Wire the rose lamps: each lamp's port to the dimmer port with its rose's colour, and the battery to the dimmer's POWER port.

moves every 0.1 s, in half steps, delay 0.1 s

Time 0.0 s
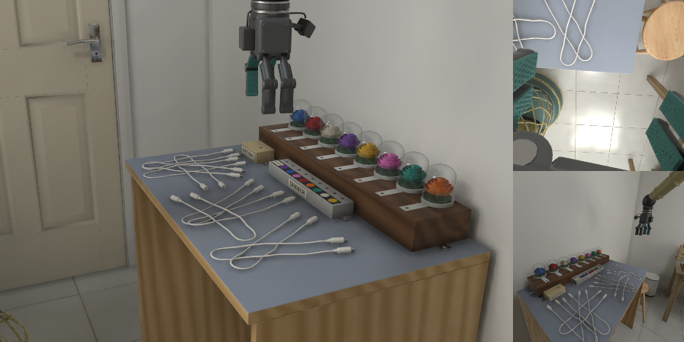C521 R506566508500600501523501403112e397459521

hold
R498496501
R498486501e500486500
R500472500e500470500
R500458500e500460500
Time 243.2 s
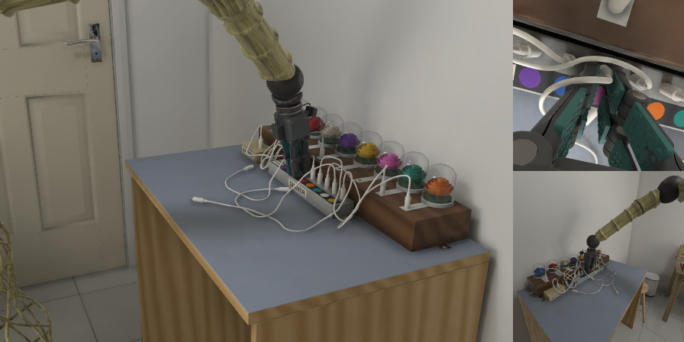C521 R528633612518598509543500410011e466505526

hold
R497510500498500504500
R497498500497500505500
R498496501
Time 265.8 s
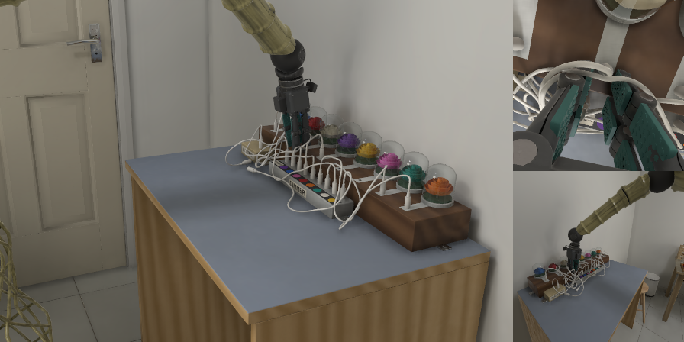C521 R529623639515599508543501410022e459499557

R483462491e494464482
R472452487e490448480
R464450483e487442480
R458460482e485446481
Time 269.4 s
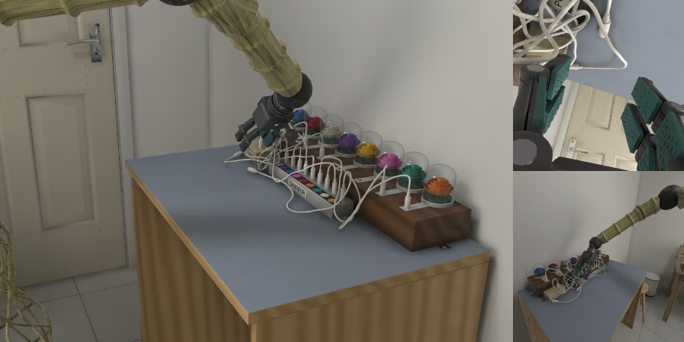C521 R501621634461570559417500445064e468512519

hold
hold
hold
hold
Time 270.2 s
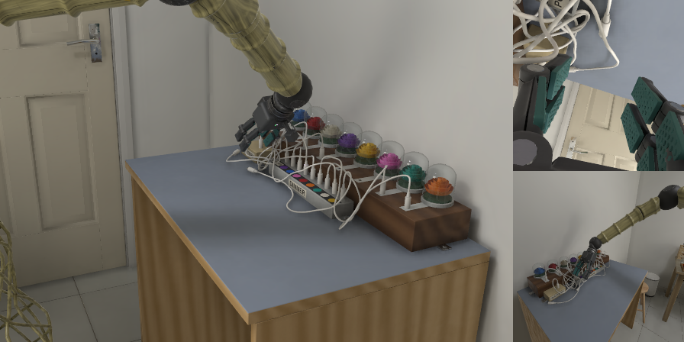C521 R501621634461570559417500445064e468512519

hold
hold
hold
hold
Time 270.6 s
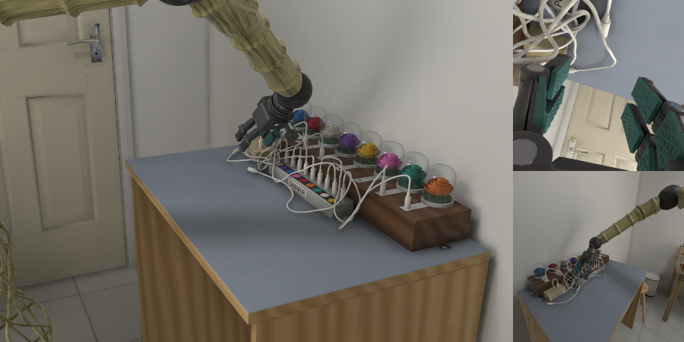C521 R501621634461570559417500445064e468512519

hold
hold
hold
hold
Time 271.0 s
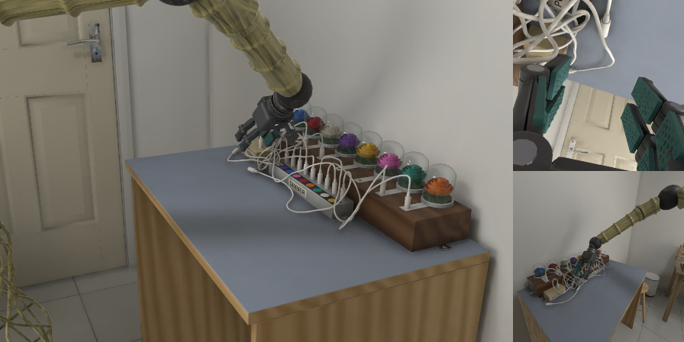C521 R501621634461570559417500445064e468512519

hold
R489502519493510498463
R475506540484522492500
R460508562476532488500e479424577
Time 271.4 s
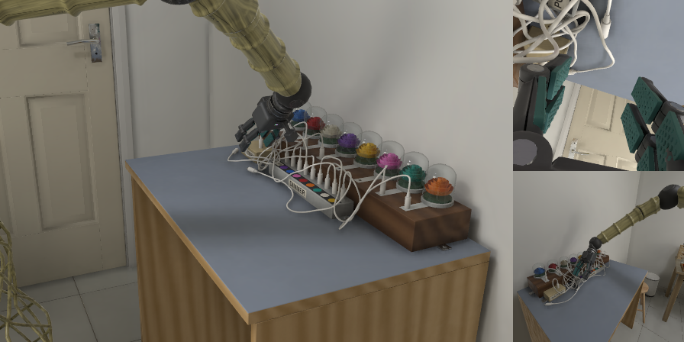C521 R501621635462571559416500446064e467510520

R450510579469542486500e468416609
R450514582467542487500e457420633
R456518577470538491500e448436645
R461522571472536494500e441450648
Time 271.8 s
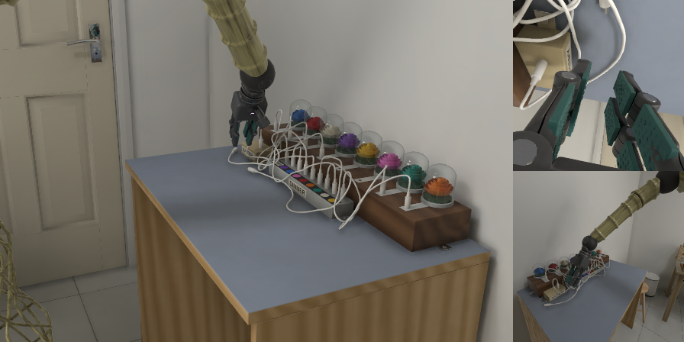C521 R490624651484585550404498473027e461494542

R467534561478530494500e445478634
R475546555482522496500e451504619
R484546538489514499500e468518583
R493534521e488520540
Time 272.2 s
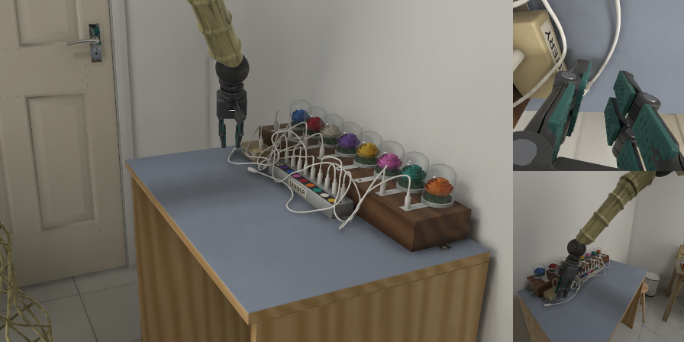C521 R484630664496593537400499493027e450489571

R498528507
R497526500
R500522500
R500516500500500500473
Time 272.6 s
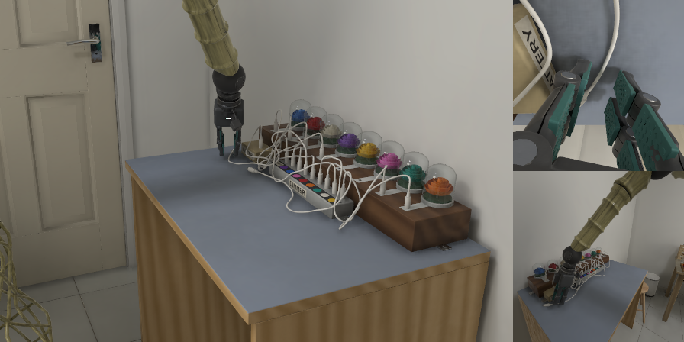C521 R482639668498594534400499498027e449494577

R500508500
hold
hold
hold
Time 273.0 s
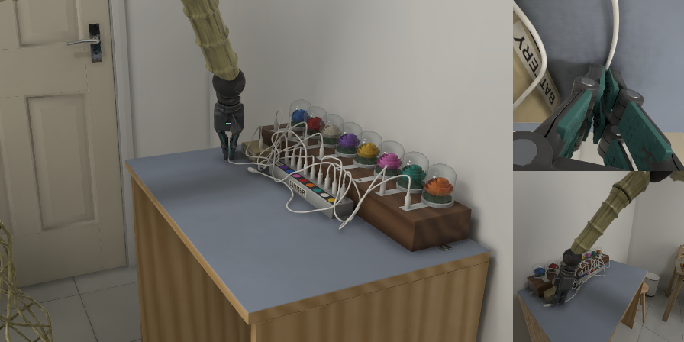C521 R482641668498594534400499498002e450496578

R493496495503492500500
R484492490507482499500
R473488478515464503500
R458488469522446506500e560540385
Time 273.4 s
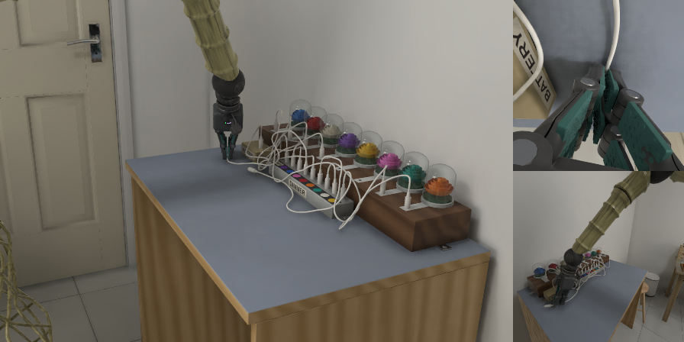C521 R481640667496593536400499491002e452496574

R459494466526440510500e560564379
R463500468524442512500
R474504477519454511500
R483506485512468509524
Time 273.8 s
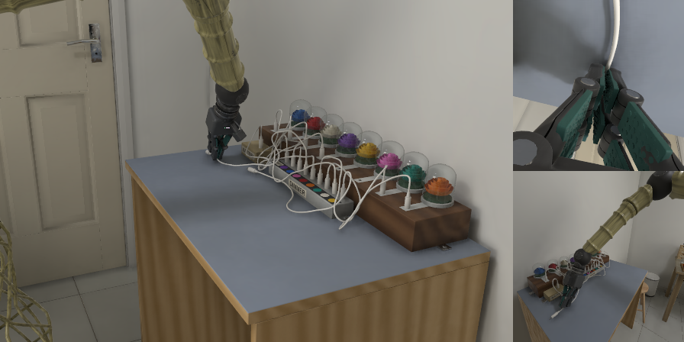C521 R472639660475585545412500452002e463507550

R491504492507484505500
R496502498
hold
hold
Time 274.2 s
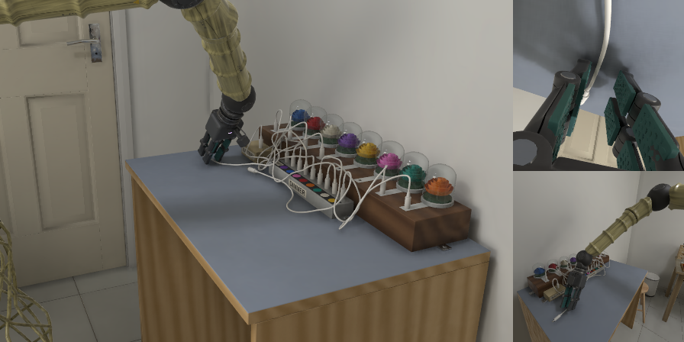C521 R470639658465581546420500439027e466516543

R500490500
R498478501500500500533
R490454513505500503500
R477430528513500510500e505498468
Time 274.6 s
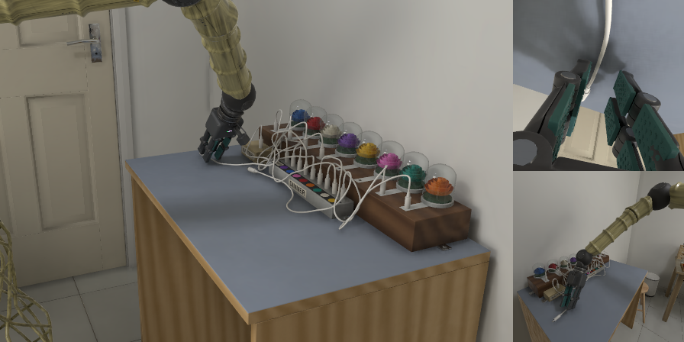C521 R470637658465581546420500440029e466514542

R475434533517500515500e509518463
R479456529517500515500
R486480521513500510500
hold
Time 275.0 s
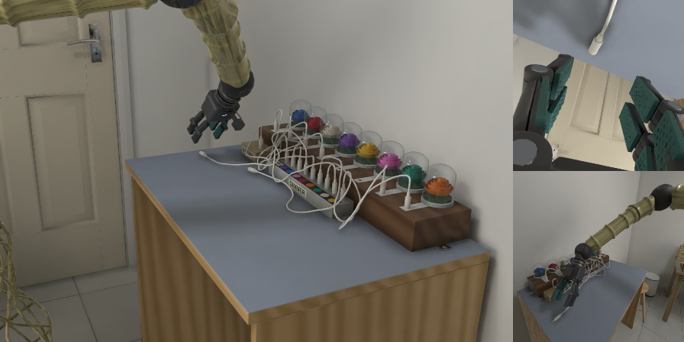C521 R466625664459574553420500439060e467516536

hold
hold
R496524518501510502462
R493548533500518500500
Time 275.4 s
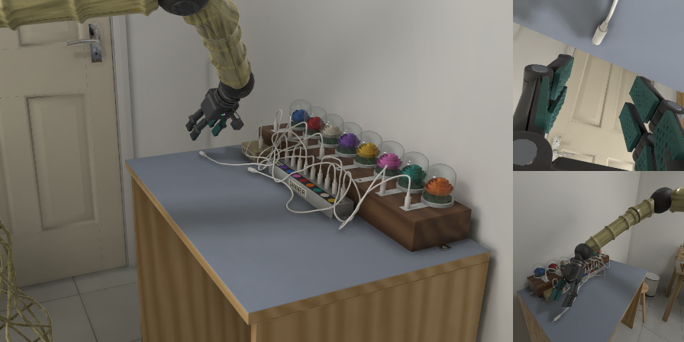C521 R465624666457571556420500439060e468518535

R493556531500518500500
R496548518502512499500
R497540505
R498530501500502500500
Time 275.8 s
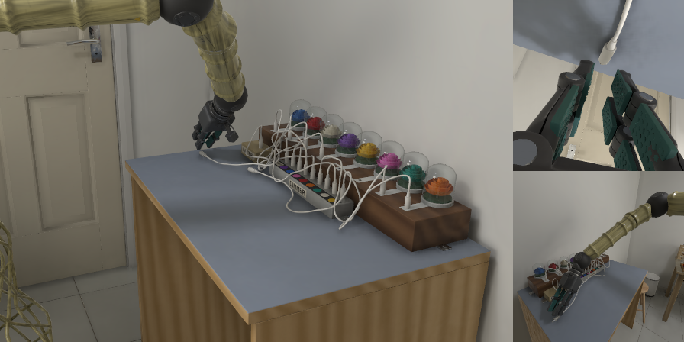C521 R464633671463570561414499448022e467524540

R500520500
R498514501
R500506500
R500504500500500500479
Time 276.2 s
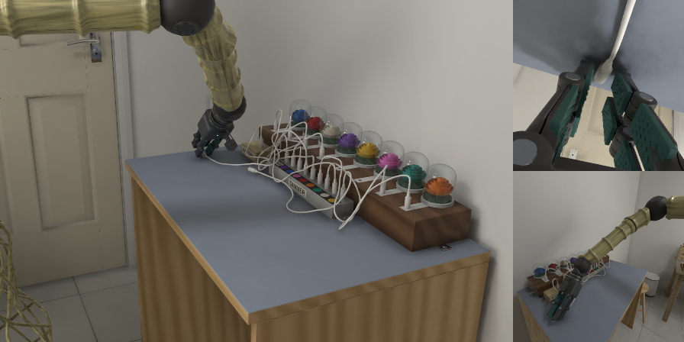C521 R464639672464570561414499449022e467528541

hold
hold
hold
hold
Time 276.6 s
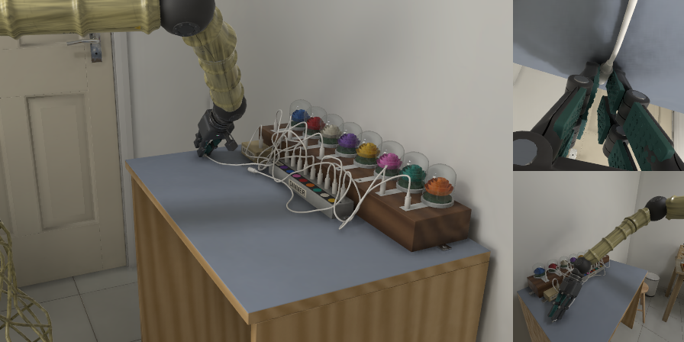C521 R464639672464570562414500450011e467528541

hold
R500482497
R504458492497498500500e499464493
R514422482492490493500e495426494
R524398469487480490500
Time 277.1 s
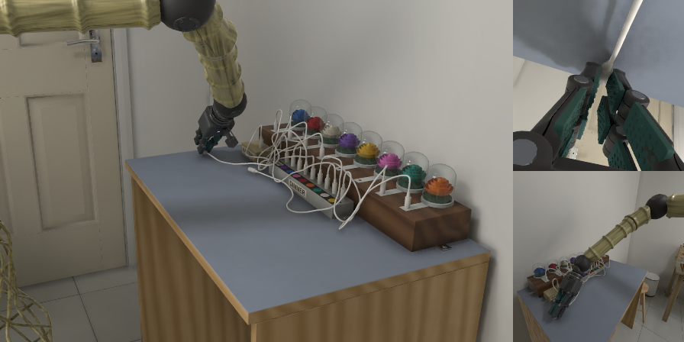C521 R464635671464570561414500449011e467524540

R541400452482466486500
R555414437476454483500
R563426425477450480500
R565430421480448478500e481436502
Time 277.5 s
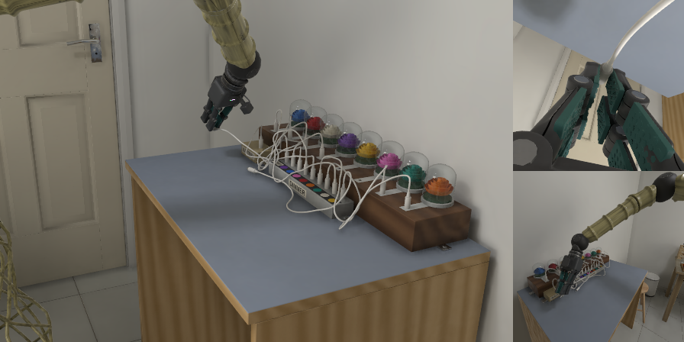C521 R472615661460581543428501431011e464503541

R563434418483446475500e483444495
R566438415483446472500e482442494
R569450413486448473500e483448485
R568464409488448471500e486456475
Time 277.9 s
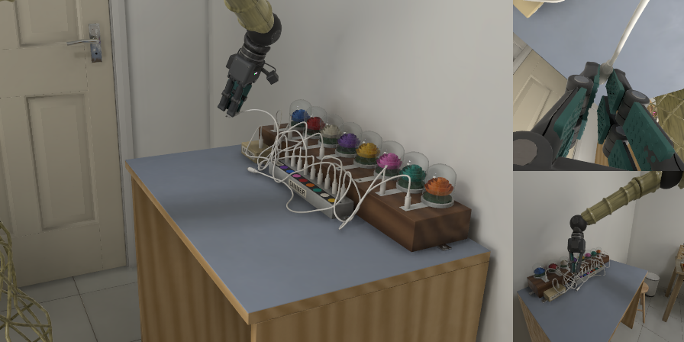C521 R486601643464592517460502408011e460490539

R570478405492448471500e490462465
R573488402497446470500e493466455
R572494401499446470500e493470439
R571496399501448469500e493474427
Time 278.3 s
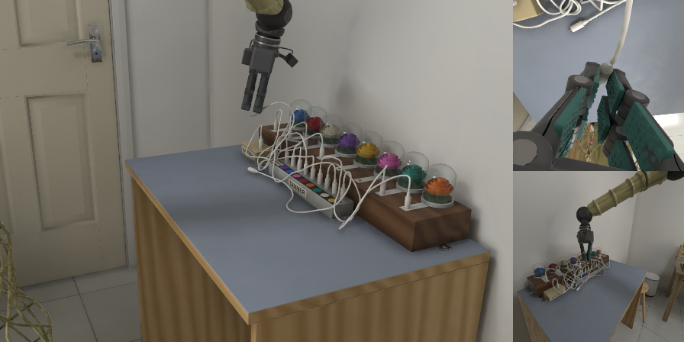C521 R501595623482598502498501400011e458482531

R571494396504450469500e494480411
R571496396508454471500e492486402
R574498396511468471500e491492401
R577504404511482471500e490500409
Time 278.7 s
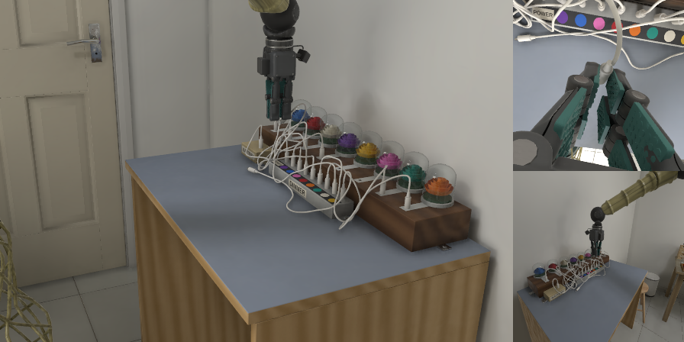C521 R515595603502600501531501405011e457477512

R588518421512492473500
R597532442512498473500
R603548463510500477500e517544486
R601560480508500481500e527564502
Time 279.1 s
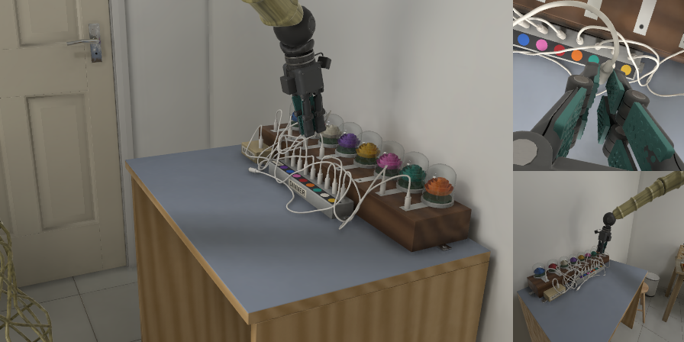C521 R535598583523596512544501410011e456481497

R582568492507502487500
R560566502504502492500
R536548507
R517530509
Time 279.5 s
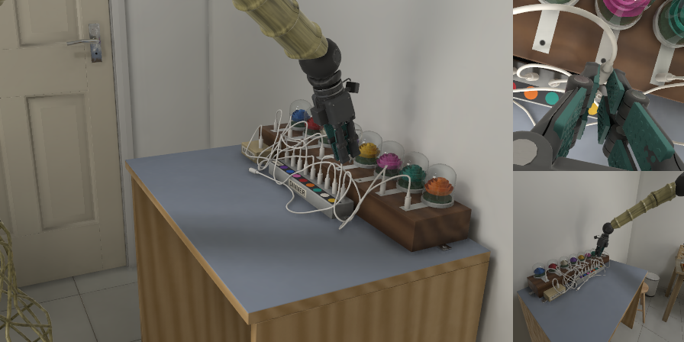C521 R554612579532593517544501410011e462494499

R506514508
hold
hold
hold
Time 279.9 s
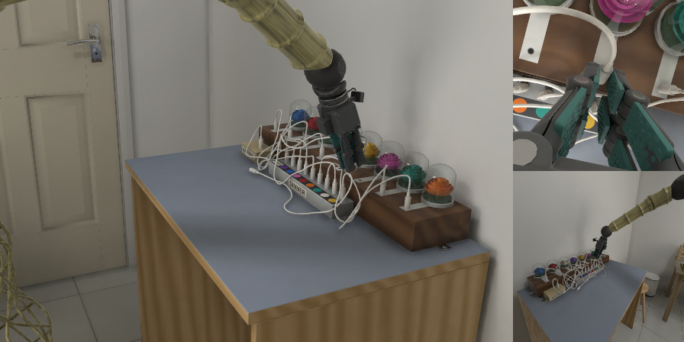C521 R556616580533593516543500410011e463498502

hold
hold
hold
R505518503
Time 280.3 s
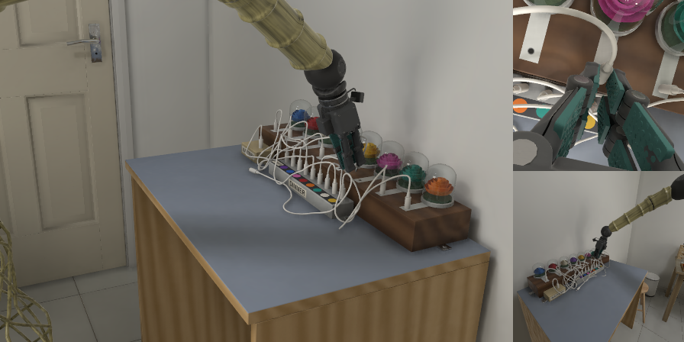C521 R556616581533593516543501410011e463498502

R511532507
R515530509e509530511
R516520510e506526508
R511516507e504520505
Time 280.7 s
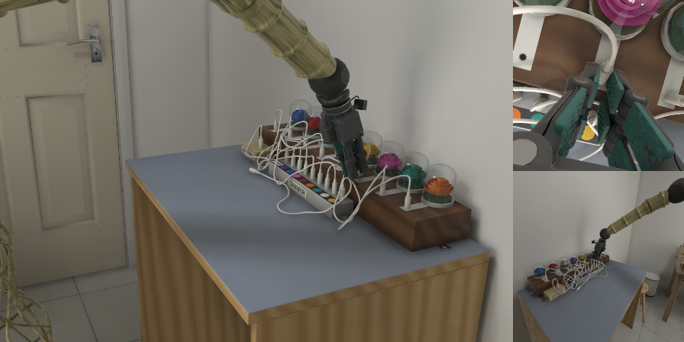C521 R559621582533593516543501410011e465502504

R504516505
R501514502
hold
R496508498496500508500
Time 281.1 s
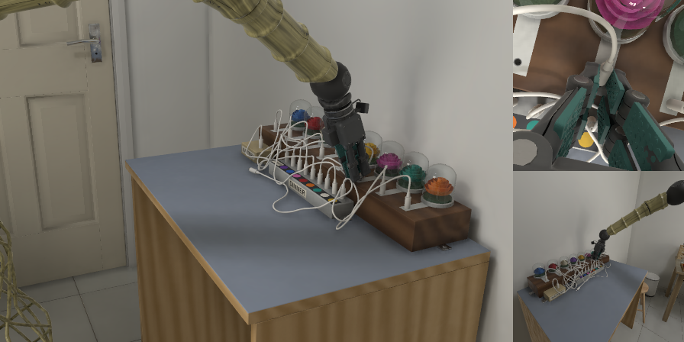C521 R560623582533593516543500410011e465505505

R492506496492500519500
R488504494488500524500
R483502495487500525500
R485504497488500524500
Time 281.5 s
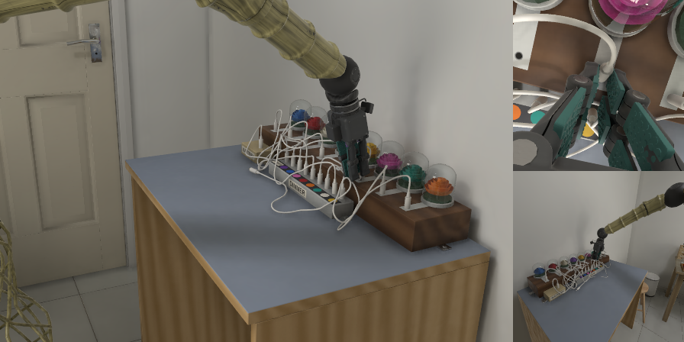C521 R559622582522597511543500410011e466507507

R488506497492500519500
R490506497494500512500
hold
hold
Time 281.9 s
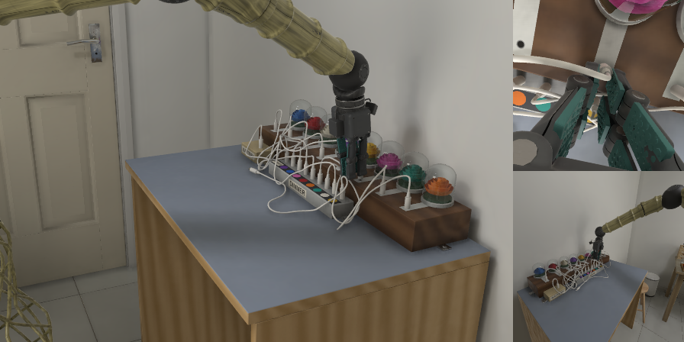C521 R558622581512599506544501410011e467510510

hold
R494514499502500496500
R493518498505500491500
R492520499507502492500
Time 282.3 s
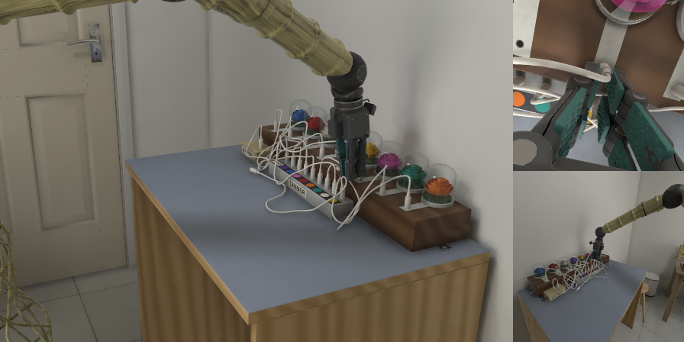C521 R557622581514599507544500410011e467510510

R494522499503502498500
R500522503498500504500
R504522505496500508500
R501528504e506530508
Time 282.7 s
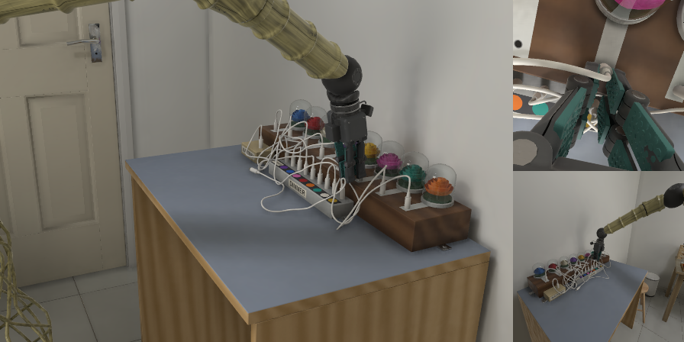C521 R557623581517598509543500410011e467509508

R497536502
R497536500501500502500
hold
hold
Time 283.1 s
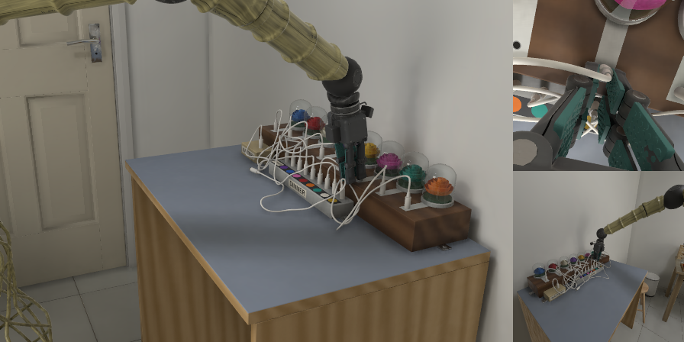C521 R557624581518598509543501410011e467510508

R496530501
hold
hold
R497514502498500507500
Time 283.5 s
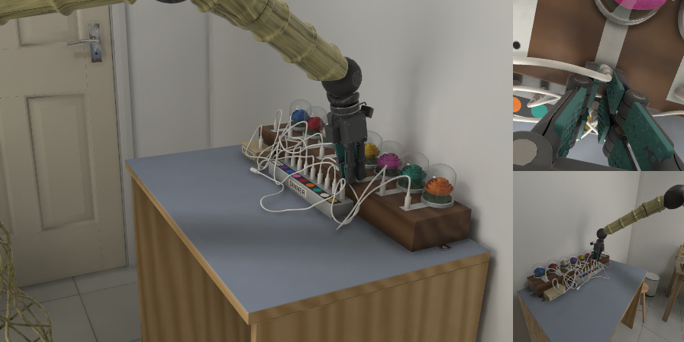C521 R557624581518598509543501410011e467510508

R498500501496500508500
R497496502
hold
hold
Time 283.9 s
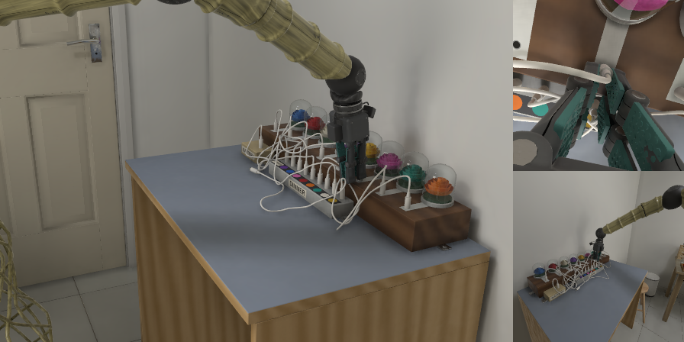C521 R557624581515599508543500410011e467510509

hold
hold
R497498502500500500511
hold
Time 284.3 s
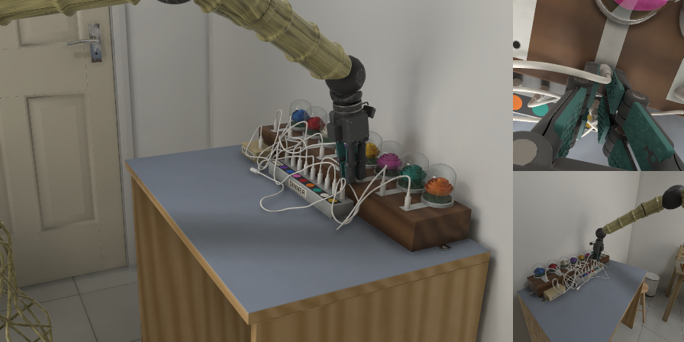C521 R557624581515599508543500410011e467510509

hold
hold
R499494498
R495484497
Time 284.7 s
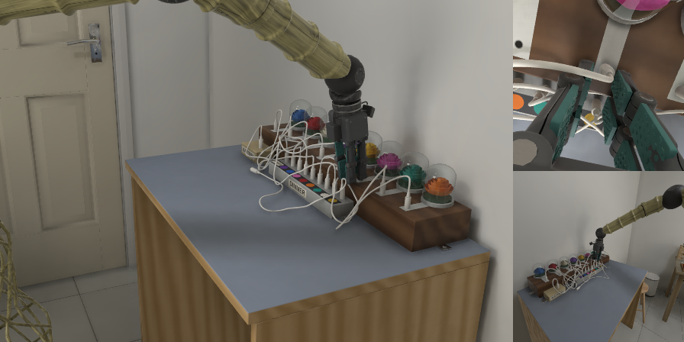C521 R557623581515599507543500410022e467510509

R487468493
R476454488
R458442485e482446458
R434434481e474432444
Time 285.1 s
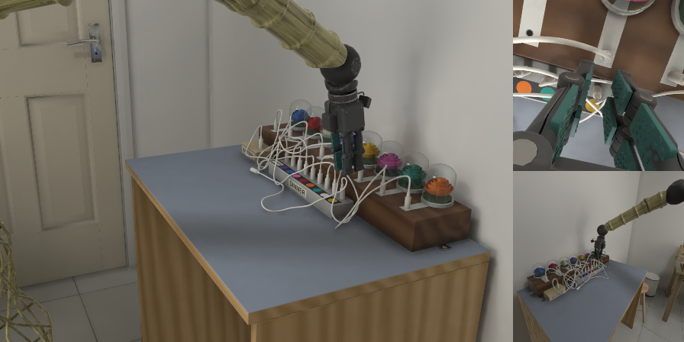C521 R553616579515599508543500410022e465504506

R417440494501502502500
R407458527501506502500
R407484560500520503529
R416504584498536504500e492454577
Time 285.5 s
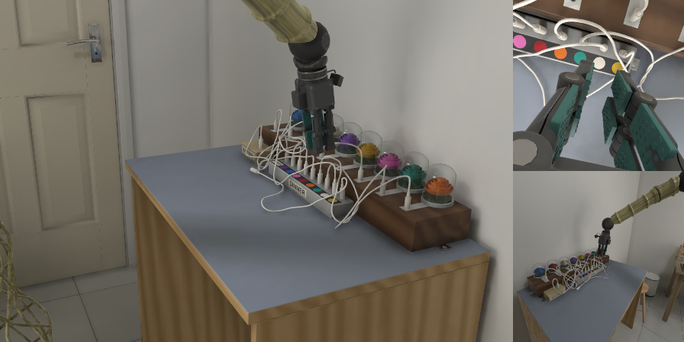C521 R537605580516598508541501409022e459488498

R424514598496550511500e501478598
R428516599494558525500e508506601
R431514600498560537500e515532587
R434512600503560546500e519554566
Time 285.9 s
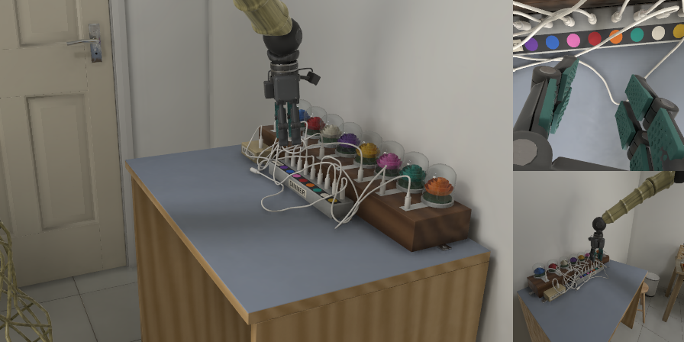C521 R520607599508600501507501400051e459482517

R438512596508560549500e522566544
R442514594515560549500e523572523
R446524590521560547500e525580503
R454540584527560545500e526592485
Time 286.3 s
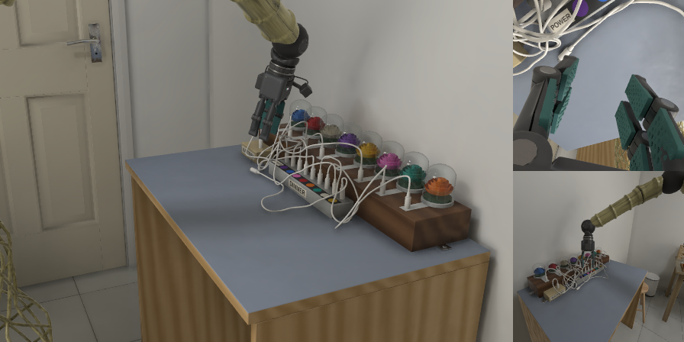C521 R507610620476596510462500407051e463494528

R470554569532560541500e525600460
R487560548534556537500e522610440
R498550527531546529500
R503536513525532519500
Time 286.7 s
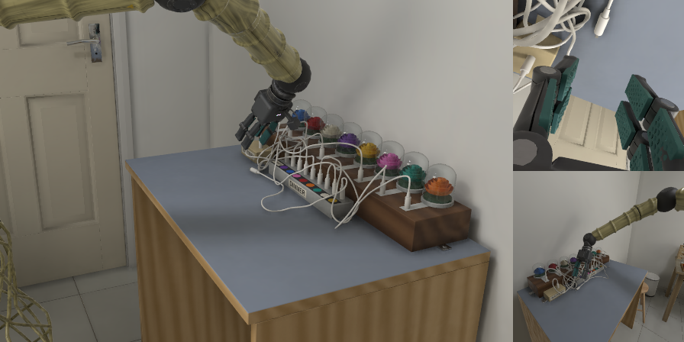C521 R499622637459578547424499435051e468515522

R503520508516518508500
hold
R502502499503502500500
hold
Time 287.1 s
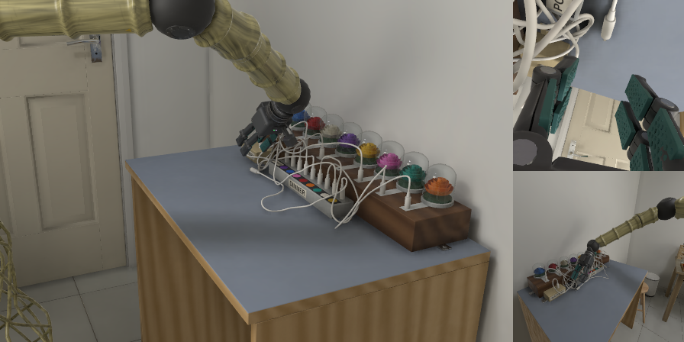C521 R500625638461571559417500445051e469525515

hold
hold
R498500501500500500477
hold
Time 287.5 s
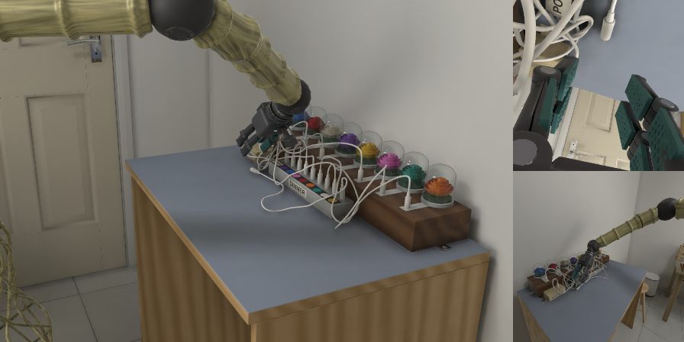C521 R500626638461570559417500445051e469526514

hold
hold
R500502500500504500500
R503520498500522500500
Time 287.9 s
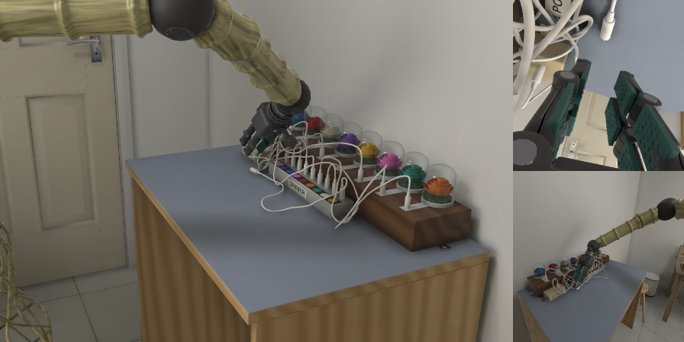C521 R500626638461570559416500445028e469526515

R505540496500542500500
R505546496500538500500
R503542498502524499500
R501534502502512499500e501520494
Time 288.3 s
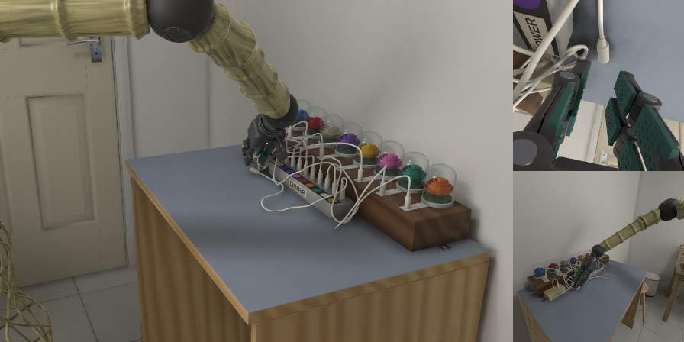C521 R501633637474570566407499465028e469526511

R501526502e501520502
R498516501e500514500
R498510504e504510502
R499506506e504506505
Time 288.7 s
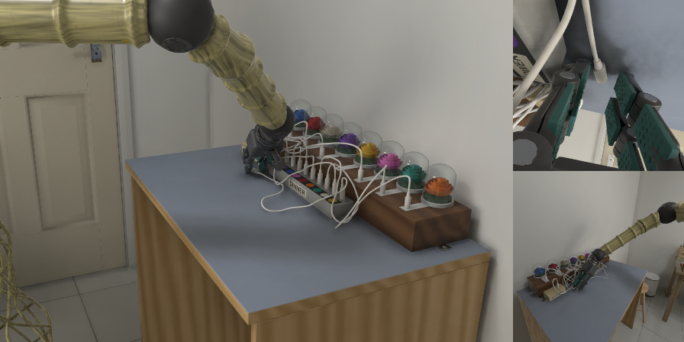C521 R501639638478570568405500470028e469530510

R498506507500500500472e501504507
Re501502507
R497504502498500501500
hold
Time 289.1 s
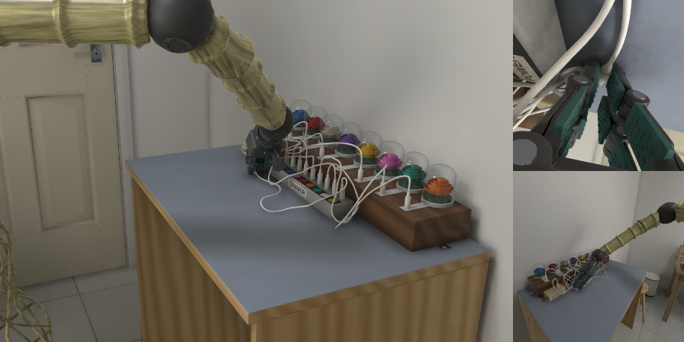C521 R501639638479570568405500470011e469530511

hold
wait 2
R497490500e499492496
R496472498497498500500e499476496
R499446496489486496500e497444512
